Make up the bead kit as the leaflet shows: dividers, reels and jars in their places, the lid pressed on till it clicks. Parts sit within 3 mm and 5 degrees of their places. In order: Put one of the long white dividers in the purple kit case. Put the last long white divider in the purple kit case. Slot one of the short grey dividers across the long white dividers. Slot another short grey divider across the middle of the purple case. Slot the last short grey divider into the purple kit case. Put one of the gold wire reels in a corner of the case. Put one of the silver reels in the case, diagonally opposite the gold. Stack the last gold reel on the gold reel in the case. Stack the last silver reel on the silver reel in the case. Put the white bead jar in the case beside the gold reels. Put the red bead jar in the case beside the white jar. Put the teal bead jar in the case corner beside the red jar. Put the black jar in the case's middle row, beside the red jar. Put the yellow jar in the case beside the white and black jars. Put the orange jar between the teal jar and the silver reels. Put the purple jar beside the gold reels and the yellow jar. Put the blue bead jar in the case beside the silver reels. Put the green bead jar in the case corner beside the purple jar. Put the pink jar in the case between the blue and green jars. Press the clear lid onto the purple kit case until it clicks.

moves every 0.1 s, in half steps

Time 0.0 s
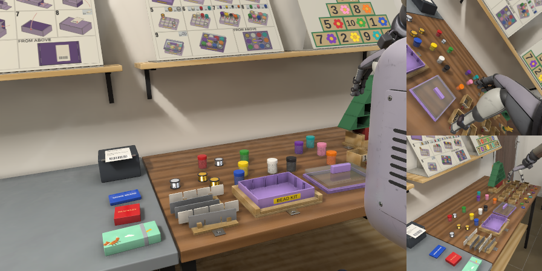C515 R600531441500600500467500594081t513490603i518589604m503590605r489590602e577454362

R499498498
R499500498
Re504490505
Re506478510
Re510468515
Re513464518
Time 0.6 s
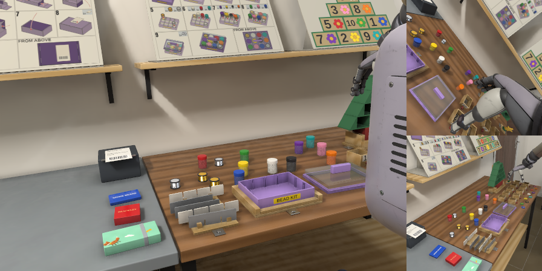C515 R600531441500600500467500594081t513490603i518589604m503590605r489590602e578451363

Re513464518
R499498498e512466516
Re509474513
hold
hold
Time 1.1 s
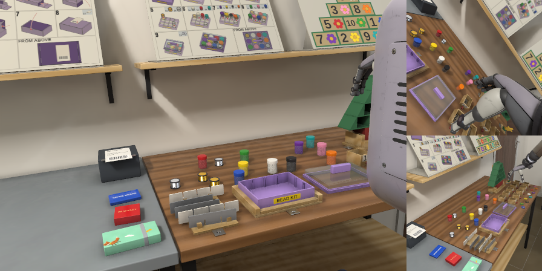C515 R600531441500600500467500594081t513490603i518589604m503590605r489590602e580445366

hold
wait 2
Rr500495501
Ri501500500m501500500r500472498
Ri502500500m502500500r501448478
Rr502453460
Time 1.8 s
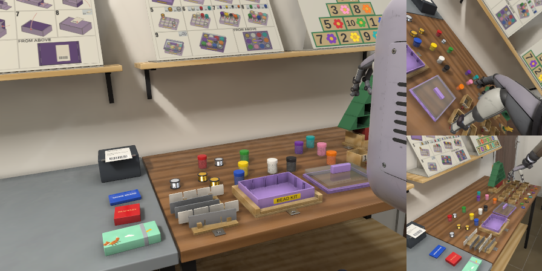C515 R600531441500600500467500595081t513490603i519589604m505590605r491548592e580445366

Rr501474458
Rr500493477
Rr501499492
Rr500500496
Re516494497
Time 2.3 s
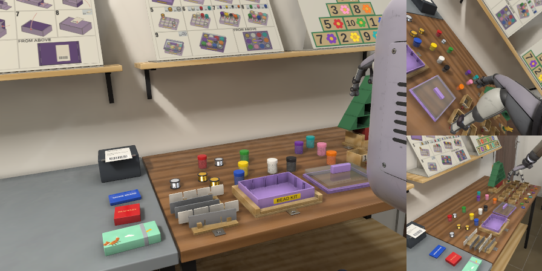C515 R600531441500600500467500595081t513489603i520589604m505590605r491533557e580445366

Re546482492
Re575474485
Re590476482
Re592482483
Rt500501500i500499500m500499500e584488487
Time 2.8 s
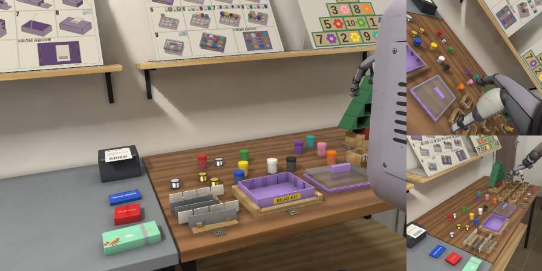C515 R600531441500600500467500595081t513489603i520589604m505590605r491534556e594441363

R485502498t500509501i500488501m500491500e561494491
R468508497t500511501i500485501m500488500e529498496
R440518492t500515501i500487500m500488500e500502503
R411528490t500513500i500489500m500488500e482504510
R387536487t500512500i500488500m500488500e475506517
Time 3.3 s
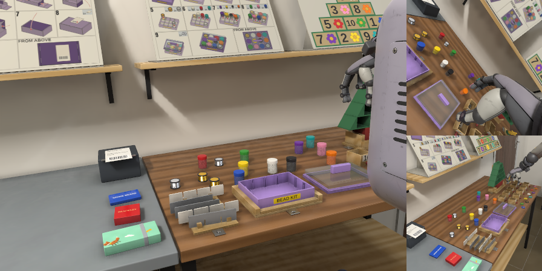C515 R590534440500600500467500595052t513507605i520570605m505573605r491534556e600441363

R376540486t500513500i500488500m500488500e473510524
R372542485t500512500i500488500m500488500
R372542485t500510500i500488500m500488500
R369542485500502500500t500510500i500489500m500488500e461524537
R369542485t500510500i500494500e448528535
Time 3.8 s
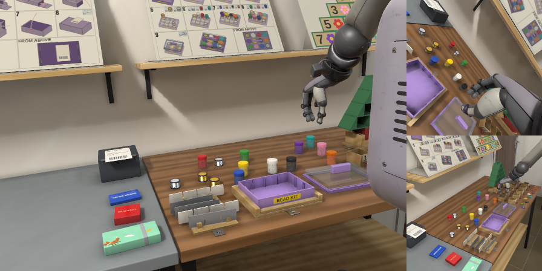C515 R563543437500600500468500595018t513523605i520552606m505555606r491534556e593444369

R369542485t500504500i500496500m500494500e426530528
R369542485t500504500m500496500e412534518
R369542485t500505499i500496499m500497499r500500499
R369542485501500502500t501514495i499493497m500493497r500500498e426544522
R369542485t500501500i500501500m501500500r501500500e452550539
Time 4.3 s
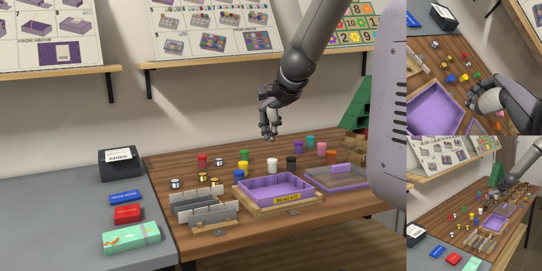C515 R536553435500600500468500595000t513535602i519545604m505547604r491534555e575451373

R371542486m500502501e459556544
R371542486r500500501e451562538
R369542485e449572539
R368542483e455582542
R372544485500502500500e455592542
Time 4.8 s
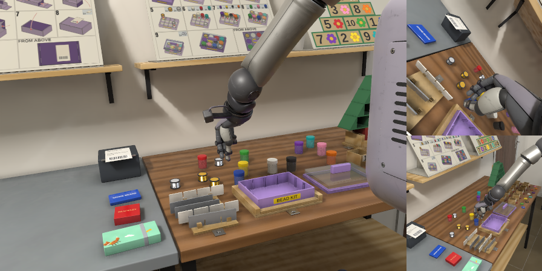C515 R508562432500600500468500595008t513529605i520550605m505550605r491534556e566465383

R382550487e456602538
R396558488e455608531
R424558489e470598526
R455550494e484576522
R482534497e496548517
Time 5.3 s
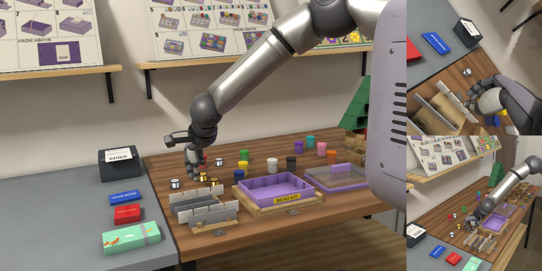C515 R491573430501600499470501595008t513529605i520550605m505550605r491534556e558486390

R494518500e499524508
Re503508503
hold
hold
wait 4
R500496497
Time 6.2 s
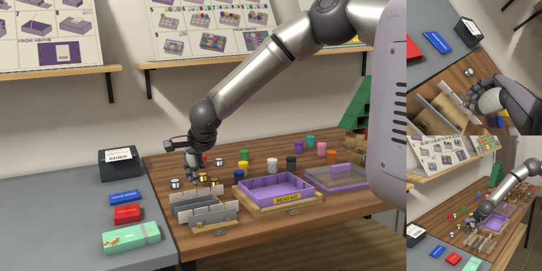C515 R490575431500600500469500595008t513529605i520550605m505550605r491534556e558489391

hold
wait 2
R502500499
R506510498
R509518495
R509526495
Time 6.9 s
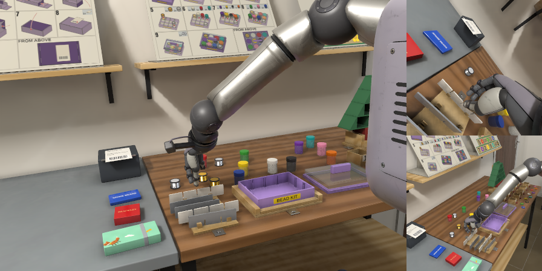C515 R491576430500600500469500595008t513529605i520550605m505550605r491534556e558489391

R505528496
R503526497e500520506
R500520497e504520507
R502512499
hold
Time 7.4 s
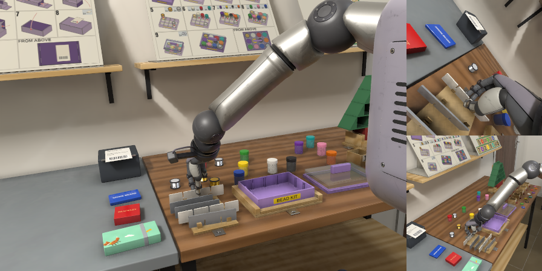C515 R492581430500600500469500595008t513529605i520550605m505550605r491534556e558492392

hold
Rt500505500i500496500m500496500
Ri500495500m500495500
R500500500t500506500i500494500m500495500
Rt500505500i500495500m500495500
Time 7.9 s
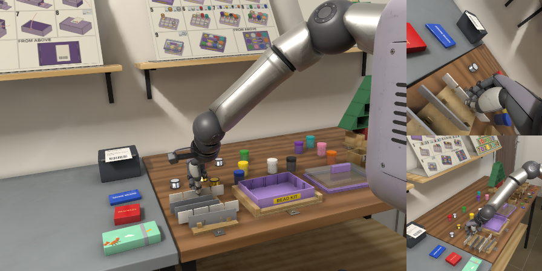C515 R492581430500600500469500595000t513533605i520546606m505546606r491534556e558493392

Rt500504498i500498499m500498499r500500499
R500500497t500505498r500500498
Rr500500497
Ri499499499
Rt501504499i499498499r500500498
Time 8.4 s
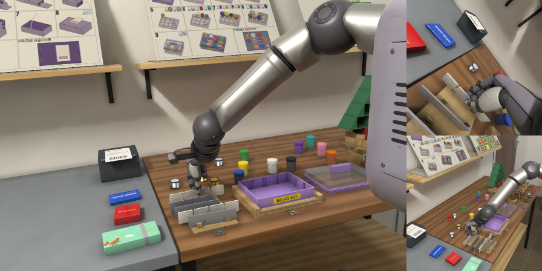C515 R492581430500600500469500595000t513534605i520546605m505546605r491534553e558493392

hold
hold
R499478498r500501499
R502456499
R513432497
R531422496
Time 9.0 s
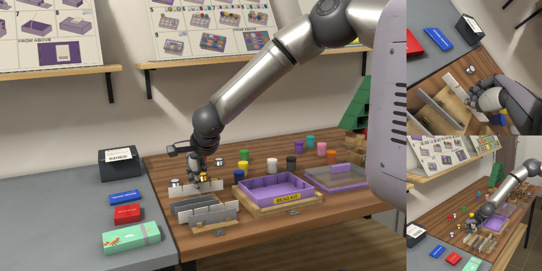C515 R492576430500600500469500595000t513534605i520546605m505546605r491535551e560489392

R567430492e562420510
R603450490
R630472487
R641488485
R643496484e601448509
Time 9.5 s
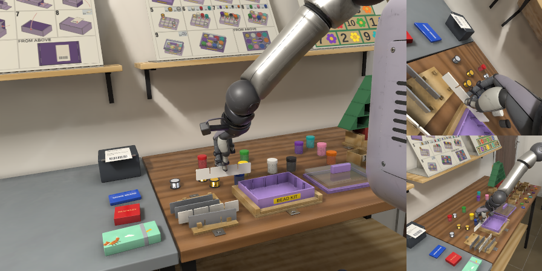C515 R512566428500600500469500595000t513534605i520546605m505546605r491535551e575472393

R641502482500500500500
R634510483
R620520485
R584528490
R547532493
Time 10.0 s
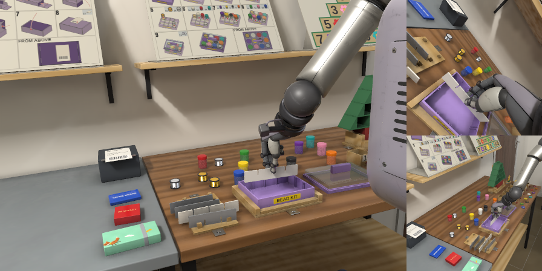C515 R539569425499600501469499595000t513534605i520546605m505546605r491535551e595468395

R519524497
hold
hold
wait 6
R497498497
hold
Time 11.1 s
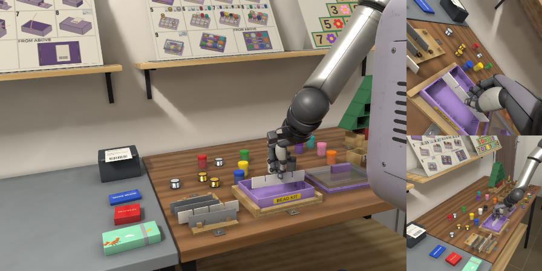C515 R541572425500600500469500595000t513534605i520546605m505546605r491535551e596470397

hold
hold
R497504497500500503500
R497508497
R499510498500500503500
R500508500
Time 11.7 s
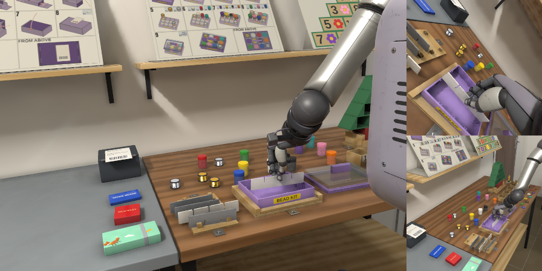C515 R541573424498600500469499595000t513534605i520546605m505546605r491535551e597471397

R503506500
R503504500
R503504500
R502506499502500499500
R497508497502500496500
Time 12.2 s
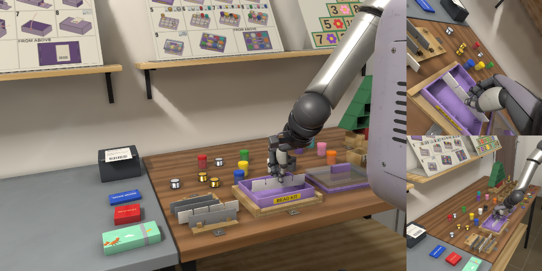C515 R542574425499600501469499595000t513534605i520546605m505546605r491535551e597472398

R495510497503500492500
hold
hold
R497500497500500497500
hold
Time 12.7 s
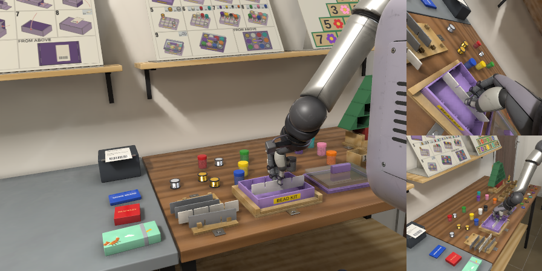C515 R541576425502600502469499595000t513534605i520546605m505546605r491535551e594473398

hold
hold
hold
R499504498499500498500
R497508500497500497500
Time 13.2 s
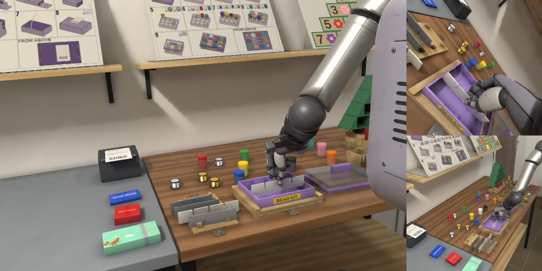C515 R541576424503600501469500595000t513534605i520546605m505546605r491535551e593472398

R497514500
R499516498
R499516498
R502516499
R500514500
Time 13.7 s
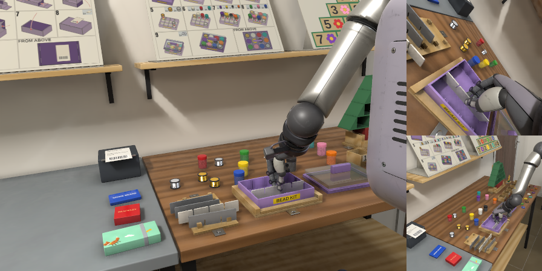C515 R541580425504600500469501595000t513534605i520546605m505546605r491535551e592475399

R500510500t500503499i500499500
R499506498t500501500i500499500m500499500
Rt500499500i500501500m500501500
Rt500498500i500502500m500502500
Rt500497500i500504500m500504500
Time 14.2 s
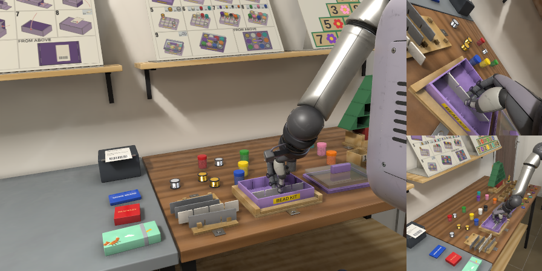C515 R541581425504600500469501595002t513532605i520547605m505547605r491535551e592476400

Rt500497500
Rt500497500i500502500r500500502
Rr500499503
Rr500499503
hold
Rr500500501
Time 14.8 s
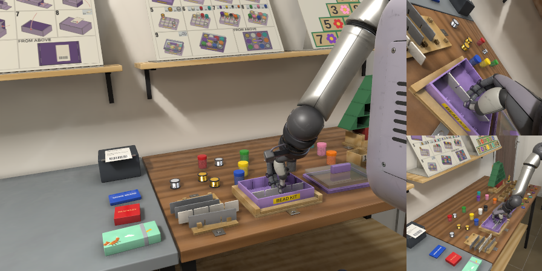C515 R541581425504600500469501595008t513529605i520550605m505550606r491534555e592476400

Rr500500501
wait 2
R499484498
R497466497
R489446494
R472436487
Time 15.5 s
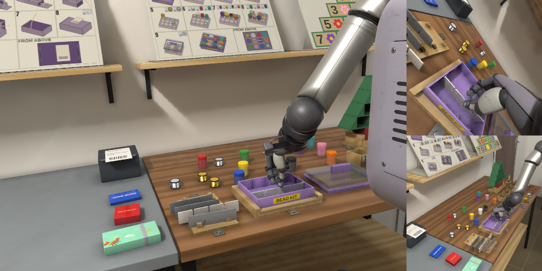C515 R540575424504600500469501595008t513529605i520550605m505550606r491534555e592473398

R441442472
R410454462500500503500
R387472450
R377486445
R376498444500500503500
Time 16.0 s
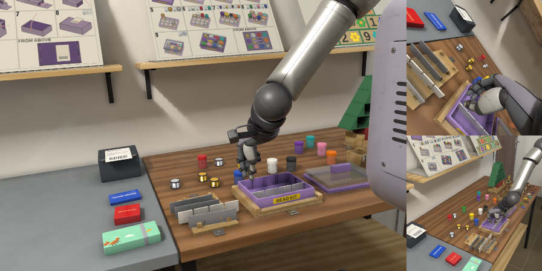C515 R520568416503600500469501595008t513529605i520550605m505550606r491534555e580468393

R376504444
R386514449500498506500
R401526454
R433534469
R463534482
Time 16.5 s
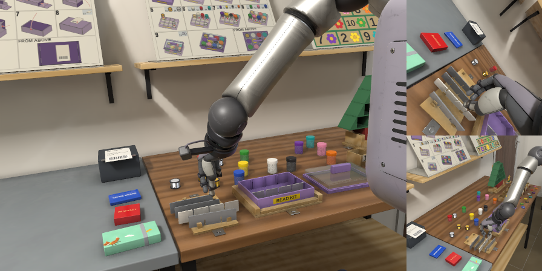C515 R499572407501600500469500595008t513529605i520550605m505550606r491534555e563476388

R486524493
hold
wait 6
R502498499
hold
hold
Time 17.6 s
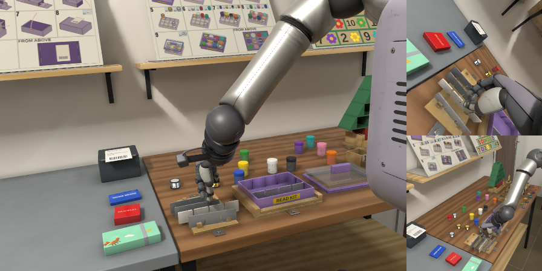C515 R499575407500600500469500595008t513529605i520550605m505550606r491534555e561478388

hold
R503510500
R504522502
R503530500e499526511
R500530500e502528514
R500524500e505532517
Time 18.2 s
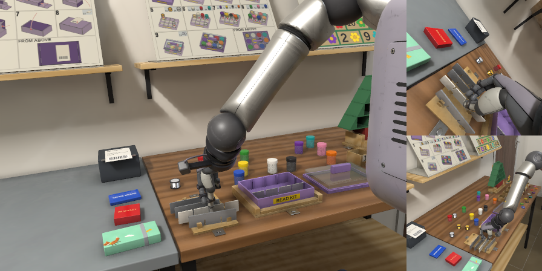C515 R499579407500600500468500595008t513529605i520550605m505550606r491534555e560482389

R500518500e505526514
R502512499e505518512
hold
hold
Rt500505500i500495500m500496500
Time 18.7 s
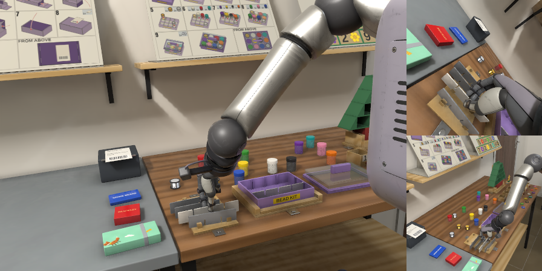C515 R499581407500600501469499595008t513529605i520550605m505549605r491534555e561485391

Rt500506500m500495500
Rt500506500i500494500
Rm500500501
Rt501505498i499498499m500500499r500500499
Rr500500498
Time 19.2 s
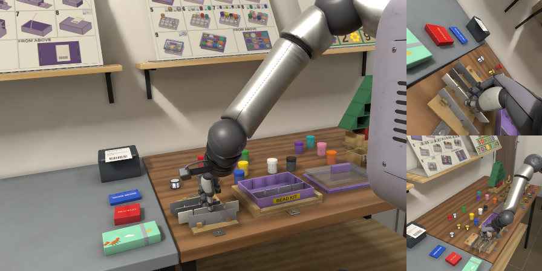C515 R499581407500600501469499595000t513533605i520545606m505544605r491534555e561485391

Rr500500497
hold
hold
R500484500r500501499
R501464502
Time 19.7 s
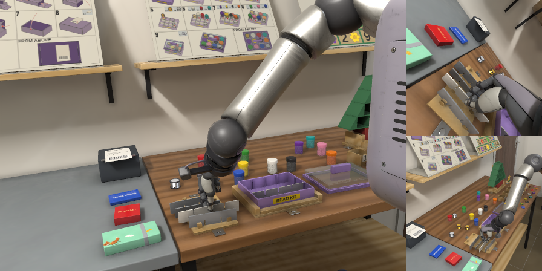C515 R499580407500600500469500595000t513533605i520545605m505545604r491534552e561485391

R508438506
R522424513
R552432532500502500500
R580450552e584452520
R602474567e597468529
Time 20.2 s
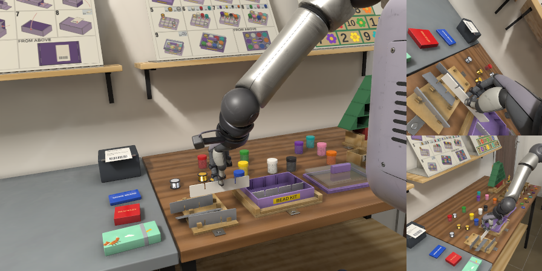C515 R508567413500600500469500595000t513534604i520545605m505545604r491535552e570474392

R611488575
R614496575
R613502574497500500500
R606510566
R594520558
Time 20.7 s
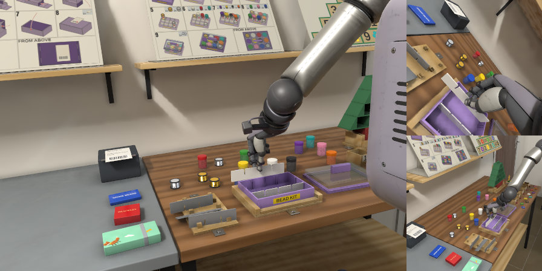C515 R532568429500600499469501595000t513534604i520545605m505545604r491535552e591471397

R565528541
R537530524t500504499m500498500r500500499
R514524509
hold
hold
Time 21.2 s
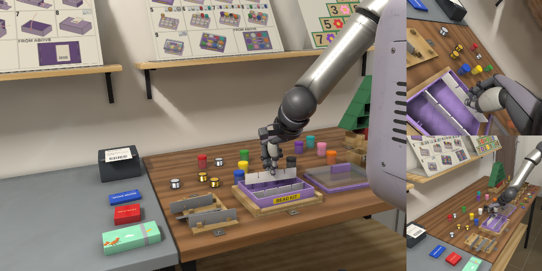C515 R539573433500600499469501595000t513533605i520545605m506545605r491535551e597474399

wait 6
R497498497
hold
hold
R497494497
R499488498503500500500
